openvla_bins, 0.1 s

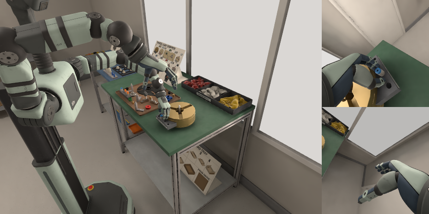R -6 -71 671, 7 84 54, 100 -9 1, 81, tips 13 -10 103, 18 89 104, 3 89 105, -11 90 102. L 11 58 1199, -6 90 43, -53 -39 75, 29, tips 12 -16 104, 20 -59 106, 5 -56 105, -8 -34 52. Base. Camera 762, -7 -84 -54

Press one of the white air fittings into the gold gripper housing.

128 128 128 128 128 128 255 128 128 128 128 128 128 128 128 128 128 128 128 127 127 128 132 130 124 102 128 126 128 128 128 128 128 128 128 128 128 128 128 128 128
